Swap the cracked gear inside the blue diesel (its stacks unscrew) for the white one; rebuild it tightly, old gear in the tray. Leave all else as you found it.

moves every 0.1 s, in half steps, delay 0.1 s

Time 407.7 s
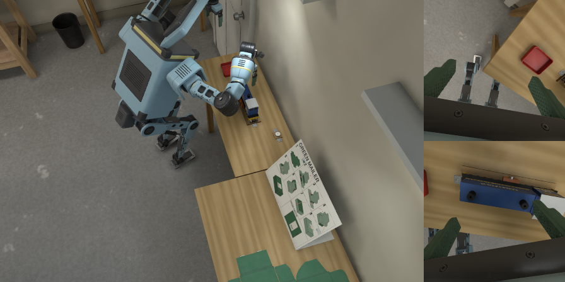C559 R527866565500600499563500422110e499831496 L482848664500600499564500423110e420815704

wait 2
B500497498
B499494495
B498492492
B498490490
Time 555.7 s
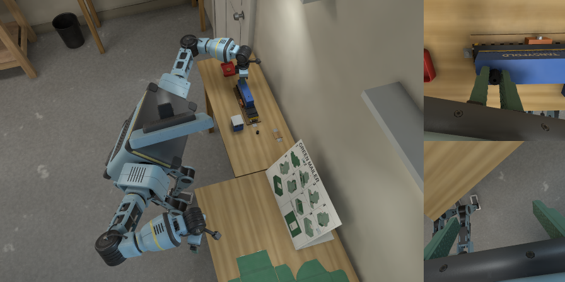C559 R469849342499600500481500402110e397808322 L522886577500600500503500400016e450838602

L500500502
hold
L500500502502526500500
L500500502502572500500
L500500500502604500500
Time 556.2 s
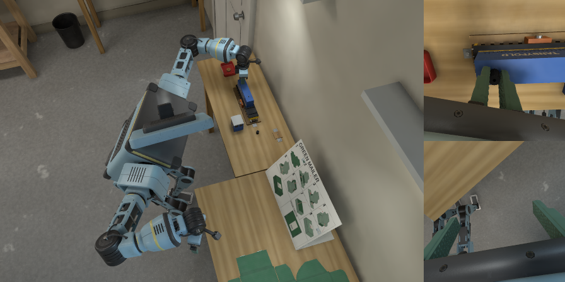C559 R469849342499600500481500402110e397808322 L522886577500600500496500400015e450838602

L500500500502616500500
L500500502502618500500
L500500502502618500500
L500500502502616500500
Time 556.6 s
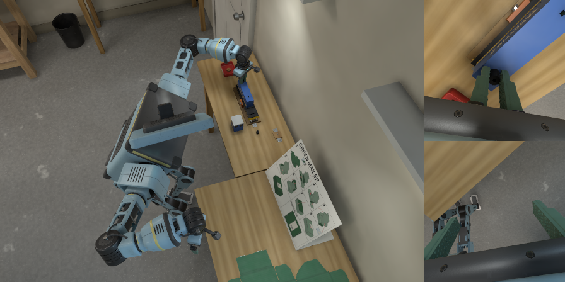C559 R469849342499600500481500402110e397808322 L522886577500600500426500433015e450838602

L502500500502616500500
L502500498502618500500
L500500500502618500500e502506502
L500500500500616500500
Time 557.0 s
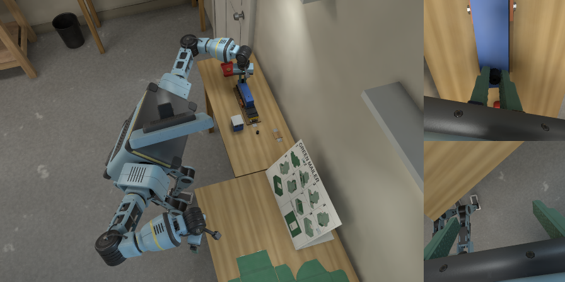C559 R469849342499600500481500402110e397808322 L522886577500600500401500512015e450838602

L500500500500616500500
L500500500500618500500
L500500500500618500500
L500500500500614500500
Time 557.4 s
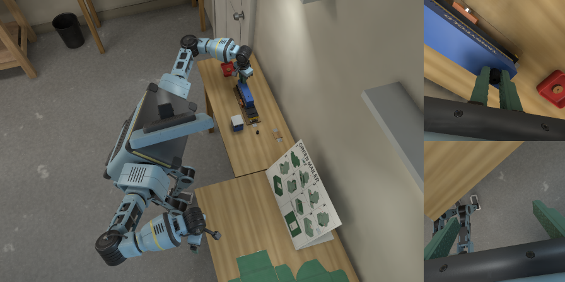C559 R469849342499600500481500402110e397808322 L522886577500600500444500583015e450838602

L500500500500578500500
L500500500500534500500
L500500500500508500500
hold
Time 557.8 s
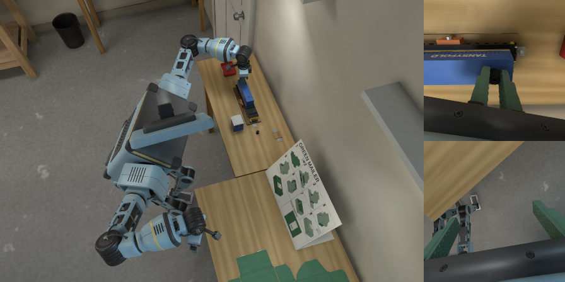C559 R469849342499600500481500402110e397808322 L522886577500600500497500600015e450838602

L500500500500500500517
hold
hold
hold
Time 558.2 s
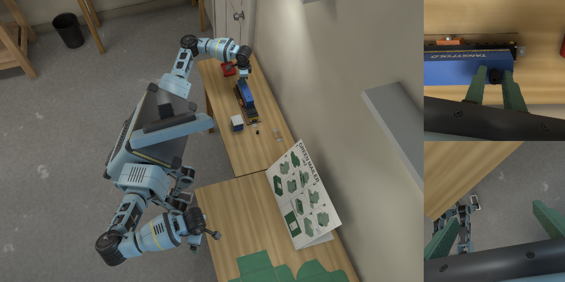C559 R469849342499600500481500402110e397808322 L522886577500600500497500600031e450838602

L500498500
L500474500500494500500
L500442496500484500500
L505434478500464500500
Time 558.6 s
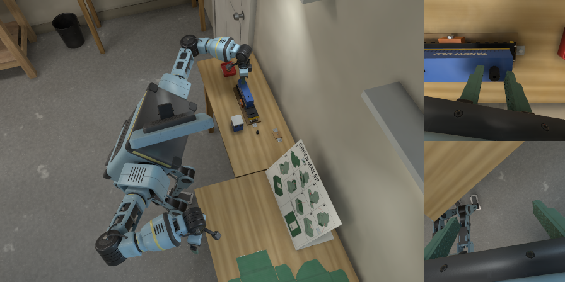C559 R469849342499600500481500402110e397808322 L522882577500600500494500600032e450838602

L513448455500442500500
L523482426500432500500e559520486
L530512404500430500500e571520479
L531530390500428500500e578524471
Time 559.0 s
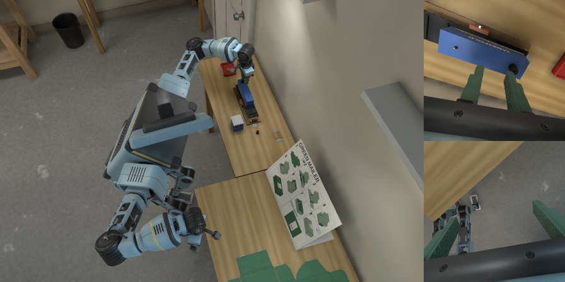C559 R469848342499600500481500402110e397807322 L526874565500600500454500589032e459841600

L531536386500428500500e580528465
L533538386498428500500
L533538386498428500500
L533540386498426500500
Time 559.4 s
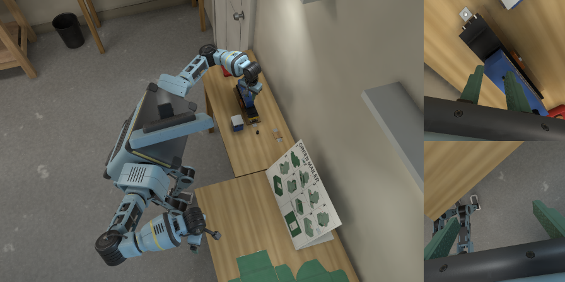C559 R469849342499600500481500402110e397807322 L532882541500600500416500554032e476847592

L533540386500426500500
L531546390500428500500
L529554396498430498500
L525570418498428498500e541534445
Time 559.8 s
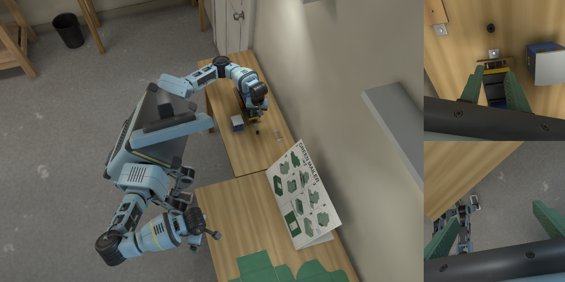C559 R469849342499600500481500402110e397807322 L539891516499600501400499503032e493854578

L516586445500430500500
L508566473500452500500
L501528492498480498500
hold
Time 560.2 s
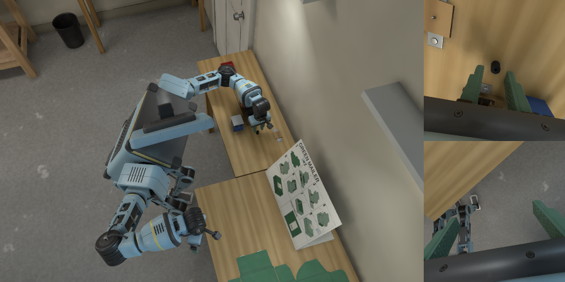C559 R469849342499600500481500402110e397808322 L542905506500600501407500463032e499862568

hold
L500518500
L498536498
L498538498
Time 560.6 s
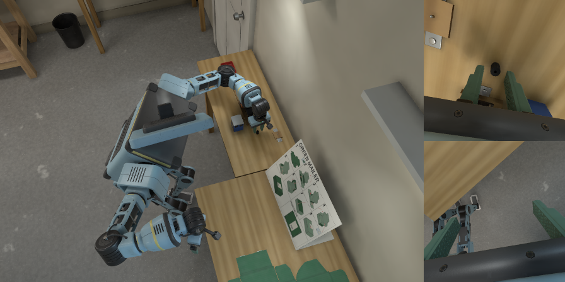C559 R469849342499600500481500402110e397808322 L542908506500600500407500463032e498863569

L500526498
L500514500
hold
hold
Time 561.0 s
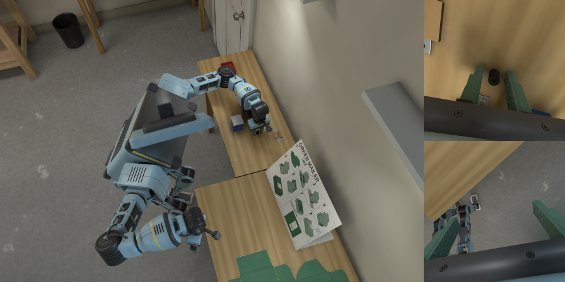C559 R469849342499600500481500402110e397808322 L542913506500600500407500463032e498865569

hold
L500500500500500500468
hold
hold
hold
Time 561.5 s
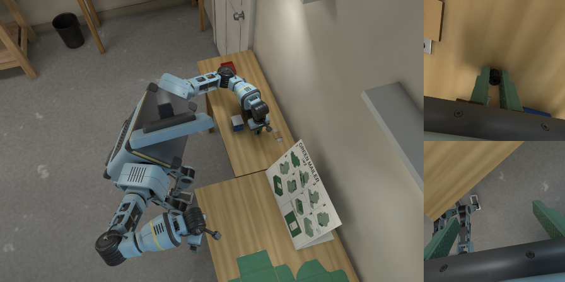C559 R469849342499600500481500402110e397808322 L542913506500600500407500463015e498865569

L500486500500490500500
L500460502500470500500
L497432514500446500500
L490412535500422500500
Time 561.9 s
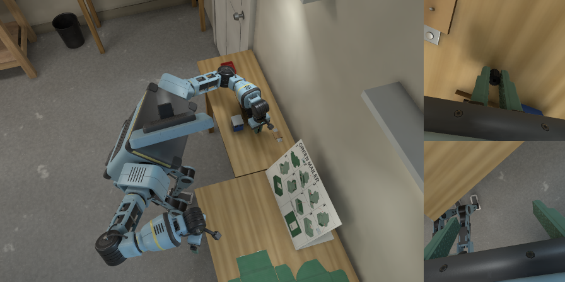C559 R469849342499600500481500402110e397808322 L542907506500600500414500449015e498864569

L484408557500406500500e479444543
L477422578498400502500e462440559
L474438594498398502500e446452566
L473452604500398500500
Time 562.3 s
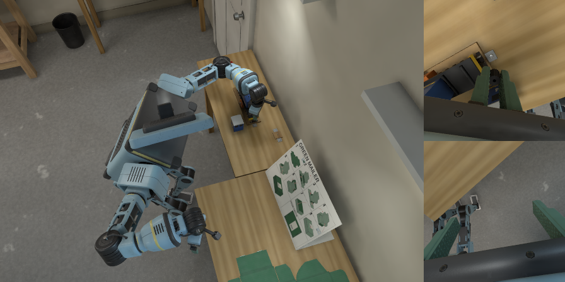C559 R469849342499600500481500402110e397807322 L538889520500600500466500406015e494854577

L471462606500398500500
L471468606500400500500
L474480594500406500500
L480496569500418500500
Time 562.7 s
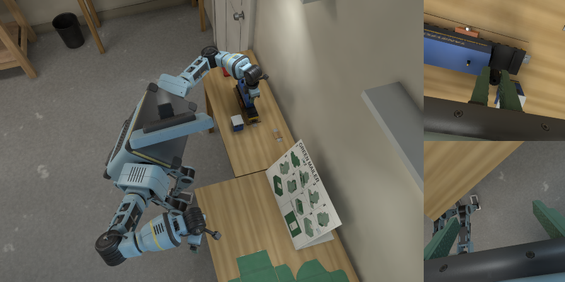C559 R469849342499600500481500402110e397808322 L532881542500600500539500408015e479848590

L489506541500442500500
L497504516500474500500
hold
hold
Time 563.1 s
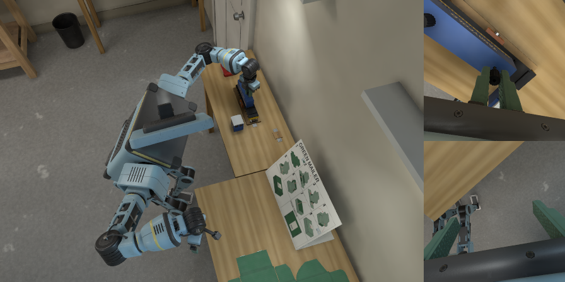C559 R469849342499600500481500402110e397808322 L530882550500600500568500426015e471846595

hold
L500504500
L500508500
L500512500
L500514500
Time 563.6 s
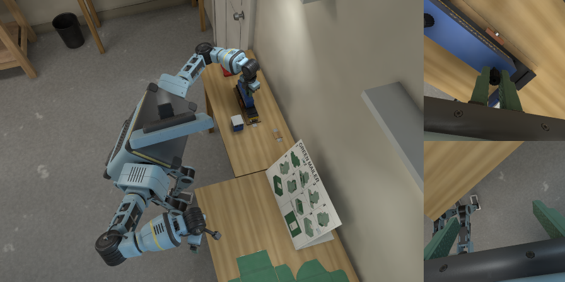C559 R469849342499600500481500402110e397808322 L530882550500600500567500426015e471846595

L500516500
L500514500
L500508500
L500504500
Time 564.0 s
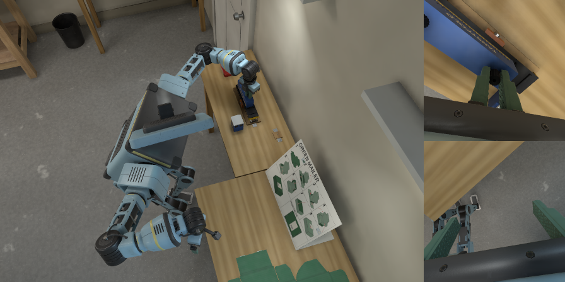C559 R469849342499600500481500402110e397808322 L530885550500600500567500426015e470846595

hold
hold
L500504500500546500500
L500504500500594500500
L500504500502616502500e498496502
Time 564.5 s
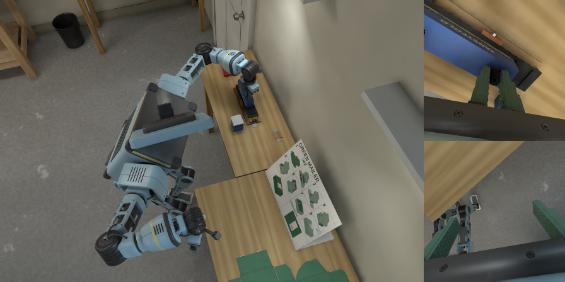C559 R469849342499600500481500402110e397808322 L530886550500600500549500413015e470847595

L500504500502614502500
L500504500500578500500
L500504500500532500500
hold
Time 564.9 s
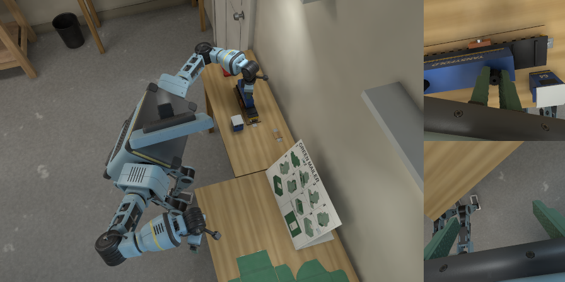C559 R469849342499600500481500402110e397808322 L530886550500600500486500401015e470846596

hold
L500504500500500500510
hold
hold
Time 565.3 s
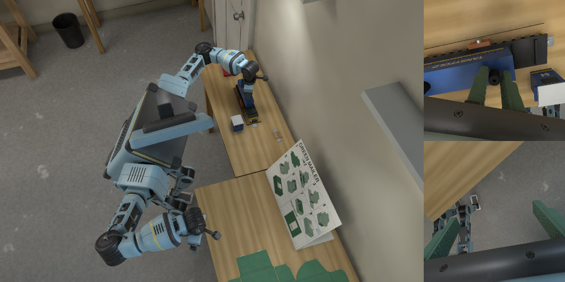C559 R469849342499600500481500402110e397808322 L530886550500600500484500401025e470846596

L502498502
L502498506
L490498505500500500491
L476500500
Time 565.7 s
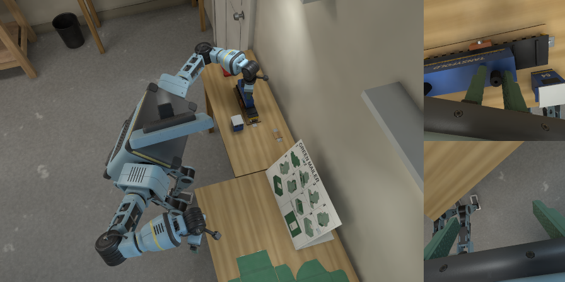C559 R469849342499600500481500402110e397808322 L530886551500600500485500401025e470846596

L488500493
L513498491
L536498492
L542500493
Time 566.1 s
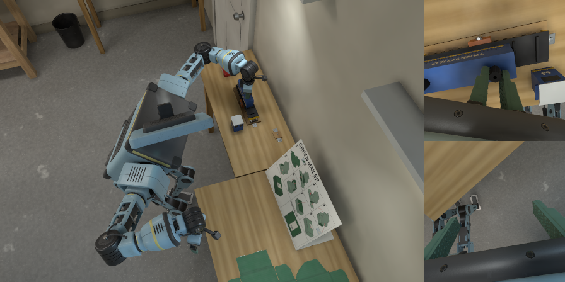C559 R469848342499600500481500402110e397808322 L530886550500600500485500401016e469846596

L516500501
L483500509
L461500513
L458500507
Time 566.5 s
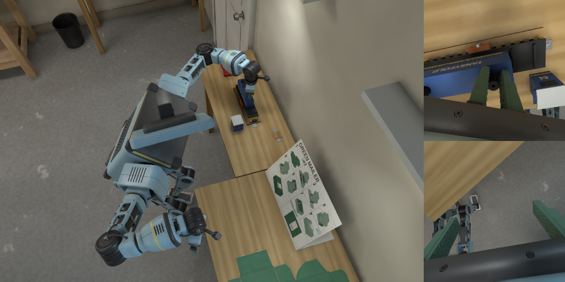C559 R469849341499600500481500402110e397808322 L531886550500600500484500401016e471847595

L484500497
L517500491
L538500492
L542500493
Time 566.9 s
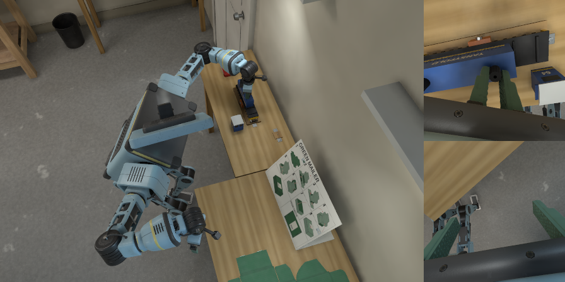C559 R469848342499600500481500402110e397808322 L530886550500600500485500401016e469846596

L516500501
L483500509
L463500510
L458500507
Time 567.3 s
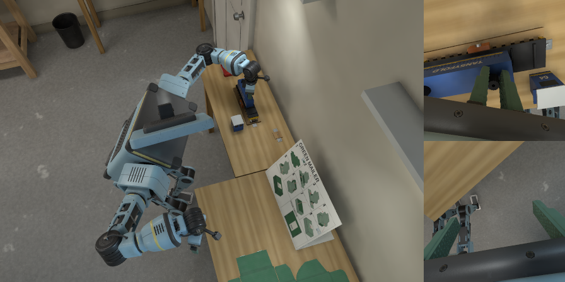C559 R469849341499600500481500402110e397808322 L531886550500600500484500401016e471847595

L482500499
L517500491
L539500489
L542500493
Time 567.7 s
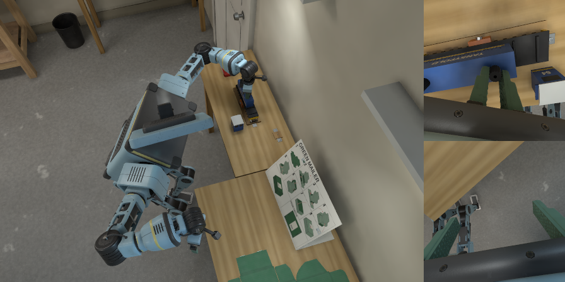C559 R469848342499600500481500402110e397808322 L530886550500600500485500401017e469846596

L516500501
L483500509
L463500510
L458500507
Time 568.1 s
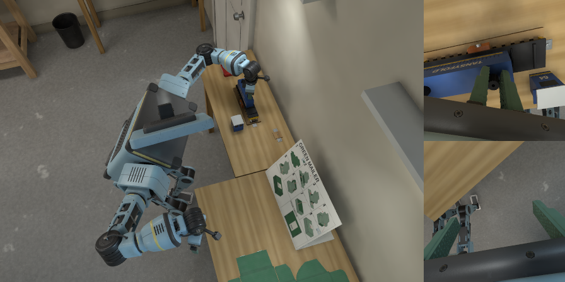C559 R469849341499600500481500402110e397808322 L531886550500600500484500401017e471847595

L484500499
L515500491
L537500490e537506482
L542500493
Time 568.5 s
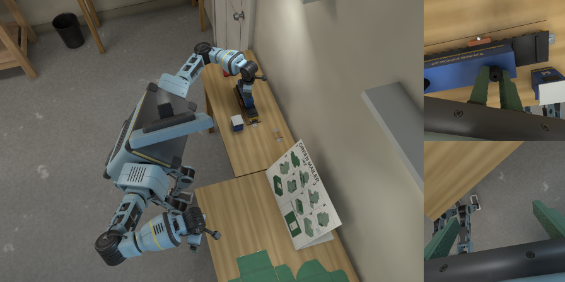C559 R469848342499600500481500402110e397808322 L530886550500600500485500401016e469847596

L516500501
L483500509
L463498510
L458500507
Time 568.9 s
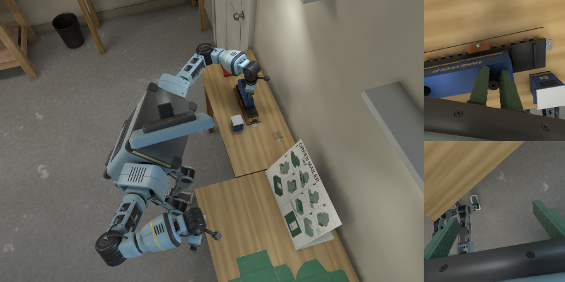C559 R469849341499600500481500402110e397807322 L531886550500600500484500401016e471847595

L482500499
L517500491
L539500489
L542500493
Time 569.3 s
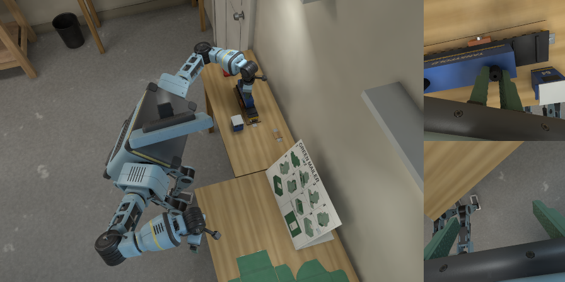C559 R469849342499600500481500402110e397807322 L530886550500600500485500401016e469846596

L516500501
L483500509
L465500510
L462500506
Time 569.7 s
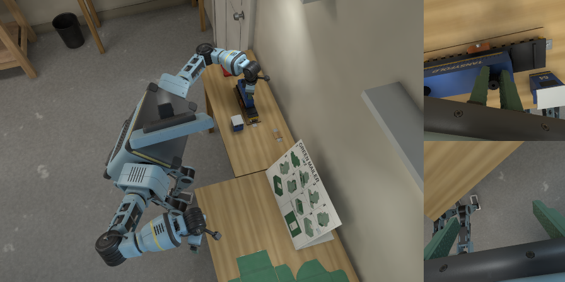C559 R469849341499600500481500402110e397807322 L531886550500600500484500401017e471847595

L486500501
L514500497
L522500497
hold
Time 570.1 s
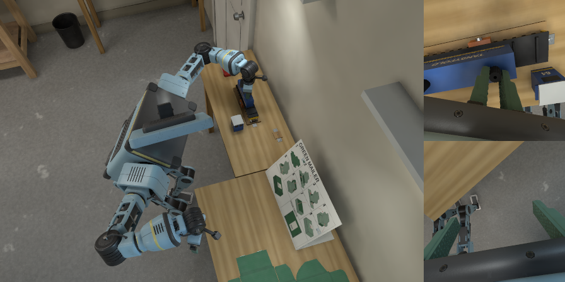C559 R469849342499600500481500402110e397807322 L530886550500600500484500401016e469846596

hold
hold
L500500504
L498500506
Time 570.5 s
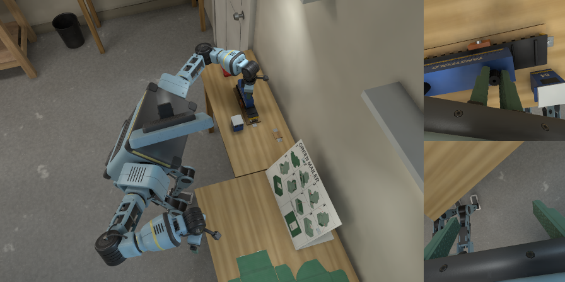C559 R469849342499600500481500402110e397807322 L530886550500600500484500401016e470847595

L486500505
L476500502
L490500497
L517500491
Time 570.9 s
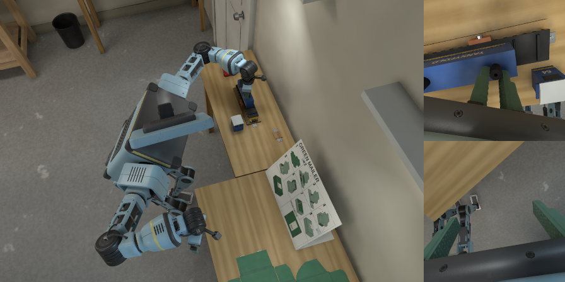C559 R469849342499600500481500402110e397807322 L527886550500600500485500401016e468846596

L538500492
L538500496
L510500503
L479500509
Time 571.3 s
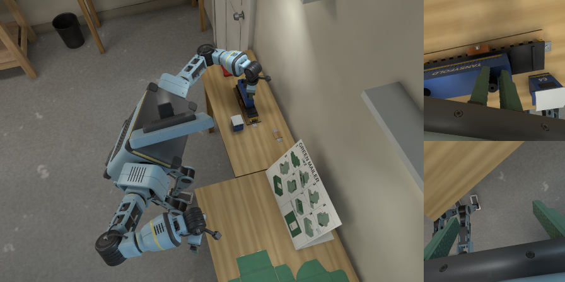C559 R469849342499600500481500402110e397807322 L534886549500600500484500401016e473848594

L460498509
L460500505
L490500497
L523500490
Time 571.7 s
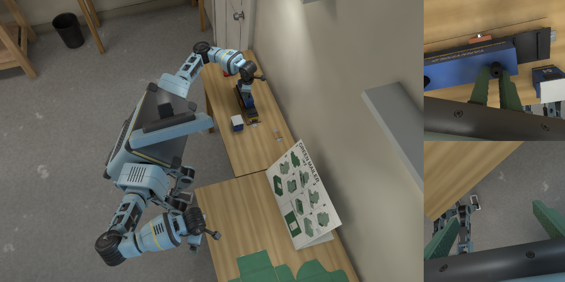C559 R469849342499600500481500402110e397807322 L527886550500600500485500401016e467846597

L542500491
L538500496e531504484
L510500503
L479498509
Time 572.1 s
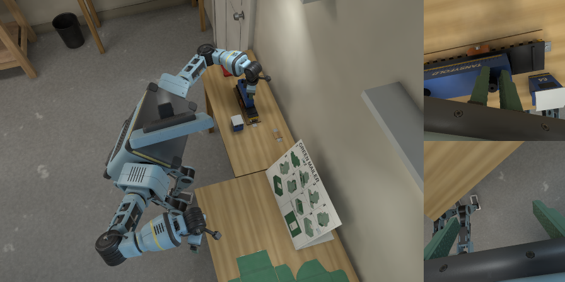C559 R469849342499600500481500402110e397807322 L534886549500600500484500401016e473847594

L458500509
L460500505
L490500497
L521500491
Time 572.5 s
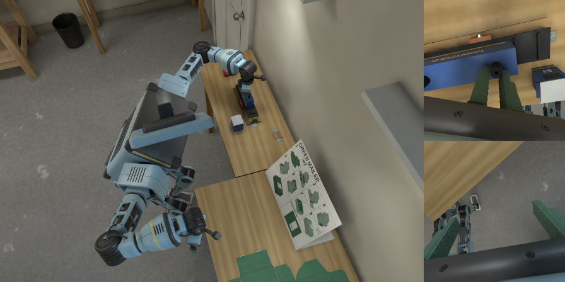C559 R469849342499600500481500402110e397807322 L527886550500600500485500401016e467845597

L542500491
L540500495
L512500503
L479500509
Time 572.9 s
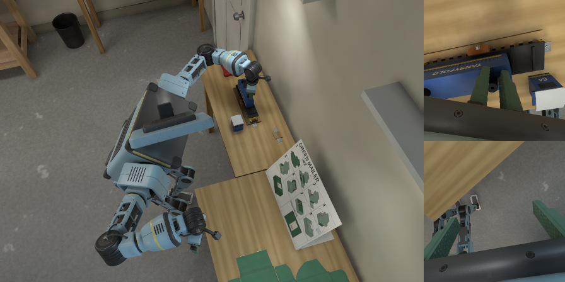C559 R469849342499600500481500402110e397807322 L534886549500600500485500401016e473847594

L458500509
L458500505
L488500497
L521500491
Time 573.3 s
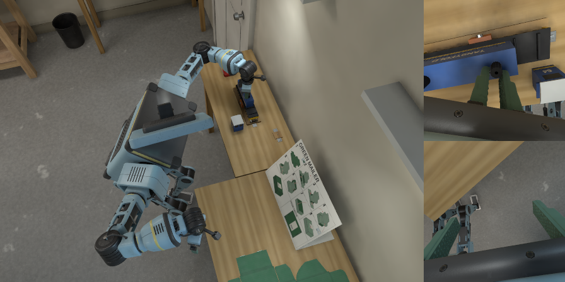C559 R469849342499600500481500402110e397807322 L527886550501600500485500401016e467846597

L538500492
L536500496
L510500499
L484500503
